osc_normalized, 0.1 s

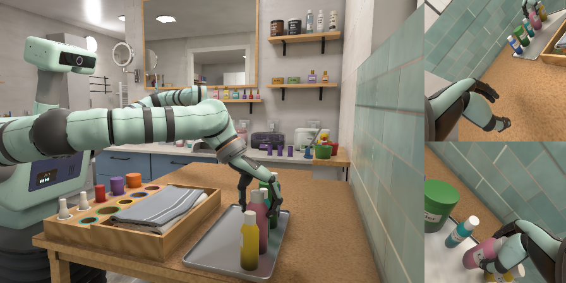R 758 -91 92, 0 0 -100, 100 -8 0, 38, tips 13 12 104, 18 63 106, 4 63 105. L 534 349 154, 0 1 -100, -98 18 0, 42, tips 13 -12 105, 18 -66 106, 4 -67 105. Base. Camera 859 -653 307, -33 93 -14, 94 33 0

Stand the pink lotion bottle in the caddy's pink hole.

[-0.004, -0.001, 0.019, 0.000, 0.000, 0.000, 0.42, 0.002, 0.011, -0.004, 0.001, -0.011, -0.004, 0.000, 0.000, 0.000, 0.000, 0.000, 0.000, 0.000, 0.000, 0.000, -0.04, 0.000, 0.000, 0.000, 0.000, 0.000, 0.000, 0.000, 0.000, 0.000, 0.000, 0.000, 0.000]
